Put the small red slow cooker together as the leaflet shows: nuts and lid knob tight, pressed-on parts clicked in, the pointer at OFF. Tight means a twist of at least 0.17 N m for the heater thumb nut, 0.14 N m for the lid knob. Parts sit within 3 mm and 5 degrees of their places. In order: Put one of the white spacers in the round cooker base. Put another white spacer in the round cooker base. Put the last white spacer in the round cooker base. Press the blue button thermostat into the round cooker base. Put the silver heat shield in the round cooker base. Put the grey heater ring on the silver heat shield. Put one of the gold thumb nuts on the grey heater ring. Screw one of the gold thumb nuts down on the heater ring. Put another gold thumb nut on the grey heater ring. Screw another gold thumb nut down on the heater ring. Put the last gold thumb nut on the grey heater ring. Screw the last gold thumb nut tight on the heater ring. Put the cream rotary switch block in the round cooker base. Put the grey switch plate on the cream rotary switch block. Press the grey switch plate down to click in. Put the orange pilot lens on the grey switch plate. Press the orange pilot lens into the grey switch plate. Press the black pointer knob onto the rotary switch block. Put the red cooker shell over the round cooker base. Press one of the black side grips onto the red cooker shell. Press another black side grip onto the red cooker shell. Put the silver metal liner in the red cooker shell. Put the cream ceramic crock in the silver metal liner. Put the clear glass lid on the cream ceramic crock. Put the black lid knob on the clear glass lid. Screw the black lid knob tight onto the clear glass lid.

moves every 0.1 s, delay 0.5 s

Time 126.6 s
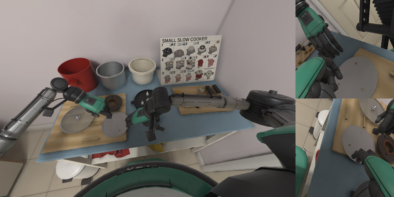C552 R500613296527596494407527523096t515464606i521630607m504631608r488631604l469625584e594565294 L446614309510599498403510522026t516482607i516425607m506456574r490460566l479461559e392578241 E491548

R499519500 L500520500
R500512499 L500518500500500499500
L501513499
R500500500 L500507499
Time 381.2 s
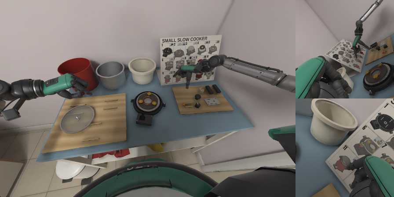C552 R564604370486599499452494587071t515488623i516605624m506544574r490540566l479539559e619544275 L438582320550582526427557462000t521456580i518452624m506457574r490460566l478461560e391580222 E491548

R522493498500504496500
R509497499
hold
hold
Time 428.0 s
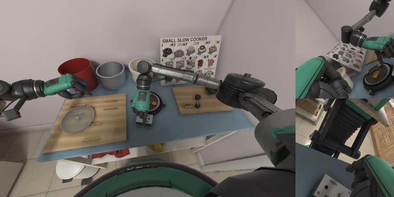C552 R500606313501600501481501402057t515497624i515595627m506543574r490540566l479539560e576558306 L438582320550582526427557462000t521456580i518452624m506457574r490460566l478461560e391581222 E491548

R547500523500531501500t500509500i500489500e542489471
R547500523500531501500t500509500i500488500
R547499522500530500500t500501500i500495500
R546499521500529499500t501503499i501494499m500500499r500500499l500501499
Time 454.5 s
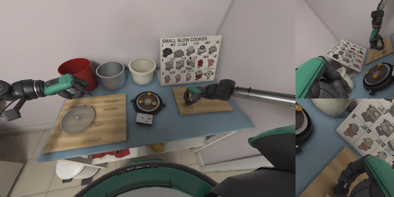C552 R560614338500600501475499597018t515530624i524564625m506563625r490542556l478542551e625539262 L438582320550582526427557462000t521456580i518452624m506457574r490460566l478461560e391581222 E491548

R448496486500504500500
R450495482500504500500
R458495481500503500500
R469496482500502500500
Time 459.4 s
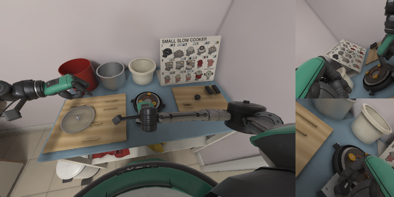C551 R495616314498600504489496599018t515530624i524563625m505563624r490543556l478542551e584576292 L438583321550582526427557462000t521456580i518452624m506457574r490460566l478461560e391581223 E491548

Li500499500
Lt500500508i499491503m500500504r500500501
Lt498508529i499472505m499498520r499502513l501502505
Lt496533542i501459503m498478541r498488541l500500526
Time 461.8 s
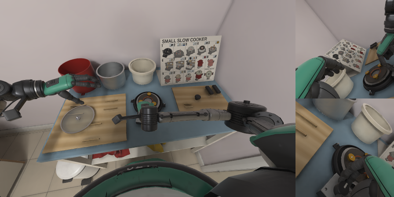C552 R495616313498600503489497599018t515530624i524563625m505563625r490543556l478542551e584576292 L438583321550582526427557462096t515512623i521394624m504394625r487393622l473399604e391581222 E491548

R501497500t500498500i500502500m500502500 L492500514497482500500t500494500i500511500m500512500r500512500
R502488503500499501500t500495500i500505500m500505500r500500501l500500501 L492500514497482500500t500494500i500505500m500512500r500512500l500505500
R504479508501497501500t500491500i500509500m500510500r500500503l500499504 L492500514497482500500i500504500m500505500r500505500l500504500
R507481516502495501500t500493500m501507500r500499503l500499503 L493500515497482500500m500505500r500504500l500503500
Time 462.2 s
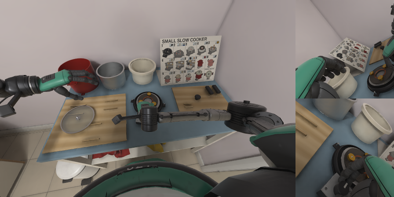C552 R495616313498600502489497599022t515528624i524565625m505564625r490543556l478542551e584576292 L437577323547583530431556454076t515497624i521408626m504403625r487404622l472408608e389579222 E491548

R510488522503493502500t500497500i500504500r500498506l501498505 L493500515498482501500t501494500i500505500m500501500
R512491524503492503500l500500503 L493500515498482501500t500499500i500501500m500502500l500501500
R513491526503491504500r500500504l500500503 L493500514497482500500t500494500i500504500m500502500
R518488532504488504500r500500502l501500502 L492499515497482500500t500502500i500499500m500501500
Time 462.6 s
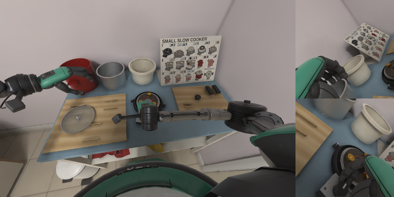C552 R496612314497600503488497599029t515524624i524569625m505568625r490542557l478542551e586575292 L433578330538585537446553434053t515487624i521419626m504418625r487419622l472417609e387576220 E491548

R524486537505485505500r500500502l501500501 L492500515497482500500
R528485535506483506500m500501501l501500501e540466479 L492500515498482501500
R531484529506483507500r500500502 L493500515498482501500
R532483523506483507500l500499501 L493500515497482500500
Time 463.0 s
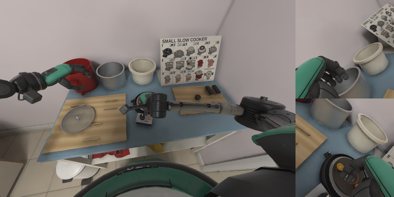C552 R500607323494600506478493597040t515519624i524574625m506574625r490540563l478540557e596568291 L429578336527587542466549420046t515483624i521423626m504421625r487421622l472419609e386574221 E491548

R533484518505483506500 L492500515497482500500
R533485515505483506500 L492500515497482501500
R532486513505484506500 L492500515497482501500
R531486512505485506500 L493500514497484501500
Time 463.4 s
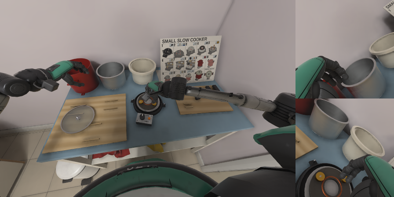C552 R510600338485598511457483589040t515519624i524574625m506574625r490541565l478540558e611555282 L425578343515589544488546412047t515484624i521422626m504421625r487421622l472419609e389578227 E491548

R529487511505486506500 L494501513497486500500
R528488509505487505500 L494501513497486500500
R529487507505486505500e504499489 L493500514498485501500
R531486507505484506500 L493500514498484501500
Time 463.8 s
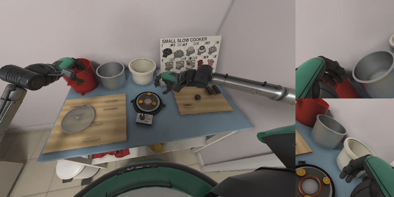C552 R524593346473595514438472574040t515519624i524574625m506575626r490540566l478539559e621543272 L421578350504591542512541410047t515484624i521422626m504421625r487421622l472419609e395583238 E491548

R532486507505483507500 L493500515497483501500
R534483507505483507500 L493500516497482500500
R535483506505482506500 L492500516497482500500
R534484505506482506500 L492500516497482501500
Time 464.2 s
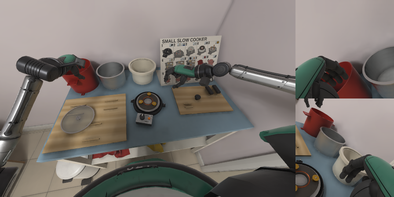C552 R536587350463592515428462557040t515519624i524574625m506575626r490540566l478539559e624540266 L418579355495592538532538413047t515484624i521422626m504421625r487421622l472419609e401585248 E491548

R533485504506483506500 L492500517497482501500
R531487503505484505500 L492500516497483500500e515486527
R523490502503488504500 L492500515497484500500e513485525
R515494501501491502500 L493500513498485501500
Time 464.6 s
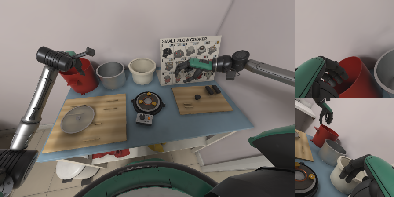C552 R550580353452587512420451535040t515519624i524574625m506575626r490540566l478539559e624541265 L414579362485594531554534423047t515484624i521422626m504421625r487421622l472419609e408584259 E491548

R507497500500495501500 L495500511498488501500
L496499508499492500500
L498500503499496500500
hold
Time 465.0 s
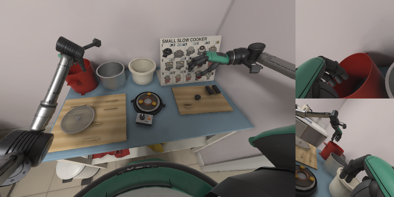C552 R564573354442581508419442511040t515519624i524574625m506575626r490540566l478539559e621545270 L410579368478595522572531438047t515484624i521422626m504421625r487421622l472419609e415578271 E491548

hold
hold
L499508501501500500500i500501500r500502500l500502500
L499516502t500494500i500503500m500502500
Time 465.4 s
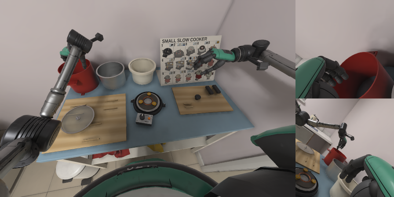C552 R567572355440580505420440506040t515519624i524574625m506575626r490540566l478539559e620546272 L408579372474595515581530449047t515484624i521422626m504421625r487421622l472419609e419574277 E491548

L499522501t500498500i500502500
L500524501t500494500i500504500
L500524500t500502500i500499500
L500522500i500499500
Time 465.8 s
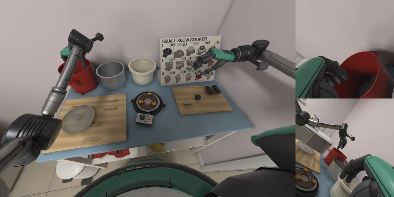C552 R567572354441580505420440506040t515519624i524574625m506575626r490540566l478539559e620546272 L408581373474595515581530449047t515484624i521422626m504421625r487421622l472420609e419575276 E491548

L500519500
L500515499
L500507499
hold
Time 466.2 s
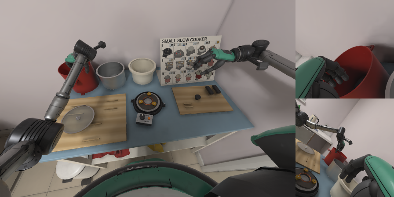C552 R567572354441580505420441506040t515519624i524574625m506575626r490540566l478539559e620546272 L408591373474595515581530450040t515480624i521425626m504423625r487423622l472421609e420578274 E491548

hold
L500500500
Lt500498500i500503500m500503500r500503500l500502500
Lt500495500i500506500m500505500r500505500l500504500
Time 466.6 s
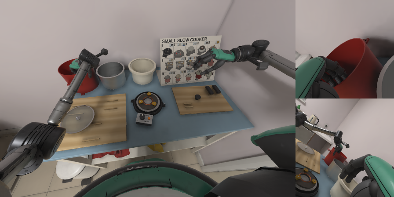C552 R567572354441580505420441506040t515519624i524574625m506575626r490540566l478539559e620546272 L408597373474595515581530450044t515483624i521424626m504423625r487423622l472421609e420580272 E491548

Lm500505500r500505500l500504500
Lt500496500i500506500m500505500r500505500l500505500
Lt500497500i500506500m500505500r500505500l500505500
Lt500497500i500506500m500505500r500505500l500505500
Lt500496500i500506500m500505500r500505500l500505500
Lt500496500i500506500m500505500r500505500l500502500
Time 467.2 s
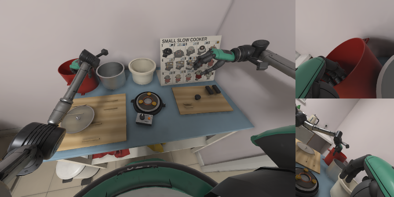C552 R567572354441580505420441506040t515519624i524574625m506575626r490540566l478539559e620546272 L408597373474595516581530450036t515479624i521429626m504428625r487427622l472424609e420580272 E491548

Lt500496500i500506500m500505500r500505500l501500500
Lt500496500i500506500m500505500r500506500l500499500
Lt500496500i500506500m500505500r500506500
Lt500496500i500506500m500505500r500506500
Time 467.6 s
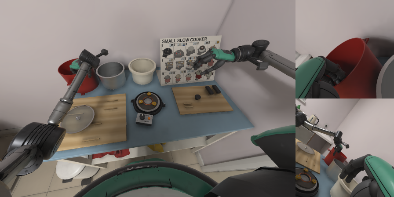C552 R567572354441580505420441506040t515519624i524574625m506575626r490540566l478539559e620546272 L408597373474595516581530449025t515476624i521436626m504434625r487433622l472430609e420580272 E491548

Lt499496500i500506499m500505500r500506500
Lt499496500m500505500r500501499
Lt500496500i500502499m500505500
Lt500495500i500501500m500505500
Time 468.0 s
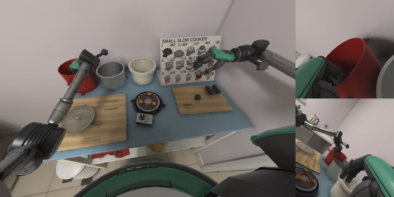C552 R567572354441580505420440506040t515519624i524574625m506575626r490540566l478539559e620546272 L408597373474595516581530449014t516471624i521443626m504440625r487440622l473429609e420580272 E491548

Lt500495500m500503500
Lt500495500i500501500m500501499
Lt501492498i499506498m500504498l500501500
Lt503474488i498516493m501509495r501503499l500502500
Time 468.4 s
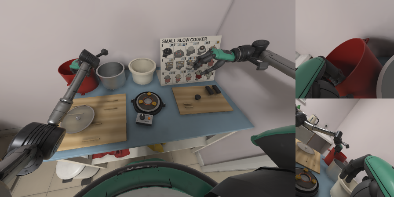C552 R567572354441580505420441506040t515519624i524574625m506575626r490540566l478539559e620546272 L408597373474595516581530449004t515466624i521448625m504447626r487442622l472429609e420580272 E491548

Lt506460475i498525487m501514492r501506498l501503500
Lt507457470i499527484m501516491r501507497l501503499
Lt507458472i500528484l500503499
hold
L499498499501499501500
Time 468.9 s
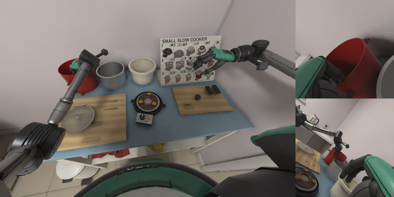C552 R567572354441580505420441506040t515519624i524574625m506575626r490540566l478539559e620546272 L408597373474595516581530449000t515462625i521448626m504448626r487442621l472430609e420580272 E491548

Lr500505498
hold
hold
hold
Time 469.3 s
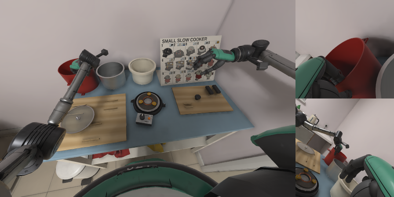C552 R567572354441580505420441506040t515519624i524574625m506575626r490540566l478539559e620546272 L408597373474595515581530449000t515460623i521449625m505449625r488444621l473432609e420580272 E491548

L500497500
hold
L500497499
hold
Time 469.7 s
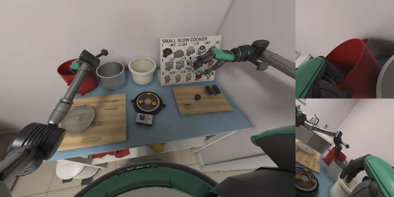C552 R567572354441580505420441506040t515519624i524574625m506575626r490540566l478539559e620546272 L407597373474595516581531450000t516460623i521449625m505449625r487444621l473433609e420581272 E491548

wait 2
L501489499
L501479499
L501466499
L501455500e496484512
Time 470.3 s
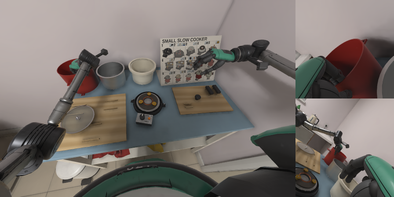C552 R567572354441580504420441506040t515519624i524574625m506575626r490540566l478539559e620546272 L407597373474595516581530450000t516460623i521449625m505449625r488444621l472433609e420580272 E491548

L501447499e496480514
L502445497500501501500e497480514
L508448494500506501500e497484510
L515453490501510501500e495490504
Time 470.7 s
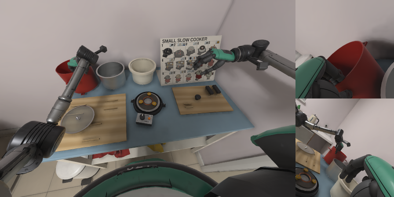C552 R567572354441580504420441507040t515519624i524574625m506575626r490540566l478539559e620546272 L408589372474595515581530450000t516460623i521449625m505450625r488445620l472433609e420578274 E491548

L520464486501514502500
L524477484501517502500
L526488483501519501500l500502500
L525493483500519501500
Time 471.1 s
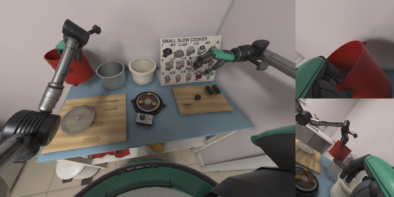C552 R567572354441580504420441507040t515519624i524574625m506575626r490540566l478539559e620546272 L409568372475596516579529447000t516460623i521449625m505450625r488445620l472433609e419570279 E491548

L525497484500519501500
L526498484501518501500
L526498483501518501500
L525498483501519500500
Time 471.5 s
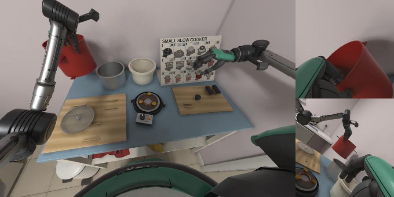C552 R567572354441580504420441506040t515519624i524574625m506575626r490540566l478539559e620546272 L419557366480595522564530430000t516460623i521449625m505450625r488445620l472434609e416571277 E491548

L525498484501519500500
L525498484501518500500
L525498484501518501500
L525498484501519501500
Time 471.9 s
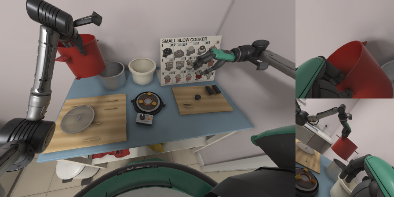C552 R567572354441580504420441506040t515519624i524574625m506575626r490540566l478539559e620546272 L430556359486595526543530415000t516460623i521449625m505450625r488445620l472435609e415576273 E491548

L525498484501519500500
L525498484501518500500t505458473r501503499l501502500e497505492
L525498484501518500500e497504493
L525497484501519500500e499505495
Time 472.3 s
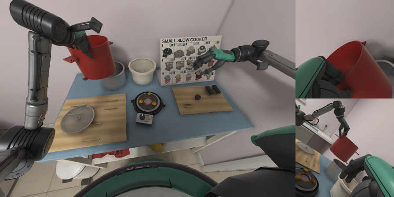C552 R567572354441580504420441506040t515519624i524574625m506575626r490540566l478539559e620546272 L441556352494596529517530406000t516460623i521449625m505450625r488445620l472435609e414579269 E491548

L525498484501519500500
L525498484501519499500
L525497484501518499500
L525497484501518499500
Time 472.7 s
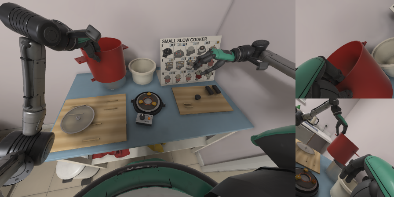C552 R567572355441580505420440506040t515519624i524574625m506575626r490540566l478539559e620546272 L452557346502596529491529405000t516460623i521449625m505450625r488445621l473435609e413581267 E491548

L525498485501519499500
L525498485501519499500
L525500485502518500500
L525503485502518499500
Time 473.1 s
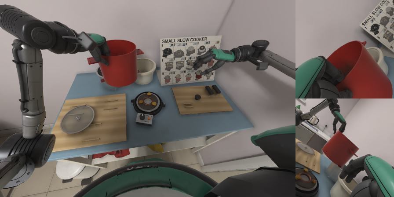C552 R567572354441580504420441507040t515519624i524574625m506575626r490540566l478539559e620546272 L464556339510596527465529411000t516460623i521449625m505450625r488445621l473435609e415583266 E491548

L524515485501517499500
L522528486500514499500
L515539490501508499500
L508541494
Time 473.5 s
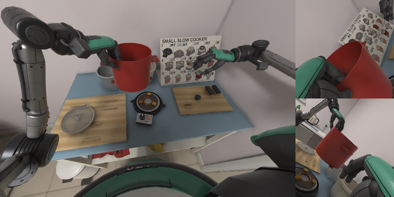C552 R567572354441580504420441506040t515519624i524574625m506575626r490540566l478539559e620546272 L475556333517596523442529424000t516460623i521449625m505450625r488445621l473435609e417583267 E491548

L503534497
L502522498501500499500m500513492r500503499l499502500e502511481
L501510499
hold
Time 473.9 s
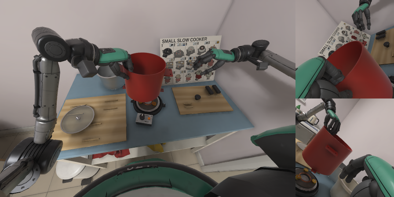C552 R567572354441580504420440506040t515519624i524574625m506575626r490540566l478539559e620546272 L484568327522596519428529437000t516460623i521449625m505450625r488445621l473435609e418589260 E491548

hold
L500497499502500498500
Ll500503500
hold
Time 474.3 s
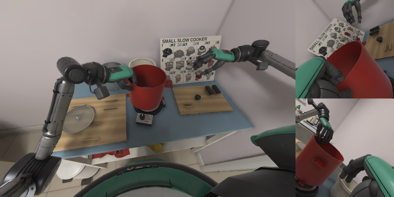C552 R567572354441580505420441506040t515519624i524574625m506575626r490540566l478539559e620546272 L485580326522596519427529437000t516460623i521449625m505450625r488445621l473435609e418594252 E491548

hold
hold
L500499500
L500500500
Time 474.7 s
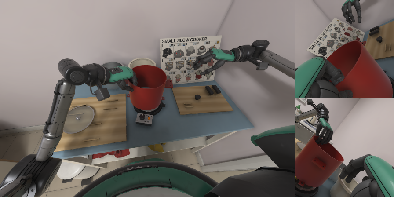C552 R567572354441580505420441506040t515519624i524574625m506575626r490540566l478539559e620546272 L485579326522595520428530438000t516460623i521449625m506450625r488445621l473436609e418594252 E491548

Lr500503499l500503499
hold
hold
L500503499502503498500
L499509499504506497500
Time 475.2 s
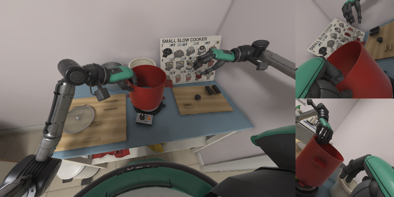C552 R567572354441580504420440506040t515519624i524574625m506575626r490540566l478539559e620546272 L485580326522595520428530438000t516460623i521449625m506450625r488445621l473436609e418594251 E491548

L499514499504507496500
L499516499504507496500
L499515499
L500511499502502498500
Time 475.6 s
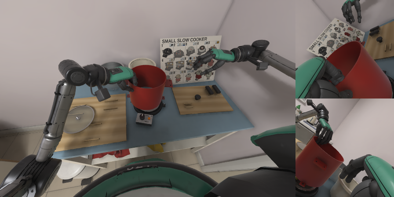C552 R567572354441580505420440506040t515519624i524574625m506575626r490540566l478539559e620546272 L486580326523595520427530438000t516460623i521449625m506450625r488446621l473437609e418594251 E491548

L500506499t504459473m500513493r500503499
hold
Lm500512493
Lm502510494
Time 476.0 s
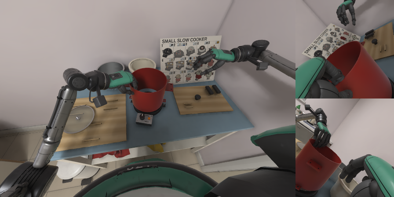C552 R567572354441580505420441506040t515519624i524574625m506575626r490540566l478539559e620546272 L485587326528594521423535447000t516460623i521449625m506450625r488446621l473437609e416596245 E491548

hold
L501500499t503459474m499513492r501503499
L501503499m501511493
L500504499501501499500
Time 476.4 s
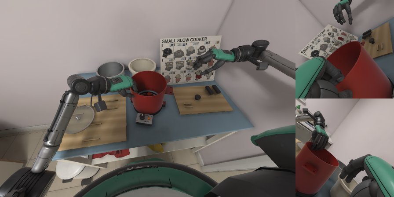C552 R567572354441580504420440506040t515519624i524574625m506575626r490540566l478539559e620546272 L485590326529593521423536448000t516460623i521449625m503451625r488447621l473438609e416596243 E491548

L500504500
L500504500m503509495r500503499l499502500
L500504499
L500503499
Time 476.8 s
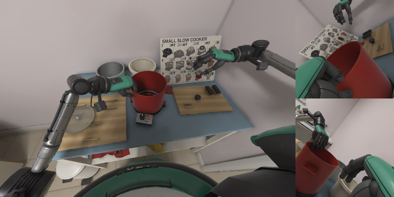C552 R567572354441580505420441506040t515519624i524574625m506575626r490540566l478539559e620546272 L486590326529593521423536448000t516460623i521449625m505451625r488446621l473438609e416596243 E491548

L500503499m502510494l499503499
L500504500
hold
hold
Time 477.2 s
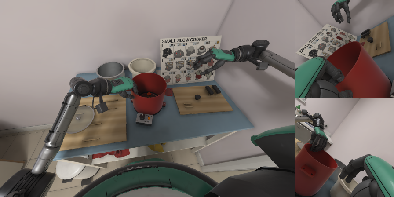C552 R567572354441580505420441506040t515519624i524574625m506575626r490540566l478539559e620546272 L486593326529593520422535448000t516460623i521449625m502450625r488447621l473438609e416597242 E491548

L499502500
hold
Lt502459474r501504499
R500501500500500499500
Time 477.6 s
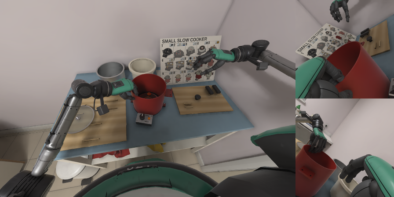C552 R567572355441580505420440506040t515519624i524574625m506575626r490540566l478539559e620546272 L486595326529593521422536449000t516460623i521449625m502450625r487447621l472438609e416597241 E491548

R502505500497502497500
R505511501493505493500
R509517502489509489500
R513523503486513486500
R518528504484517484500
R522530504483521482500
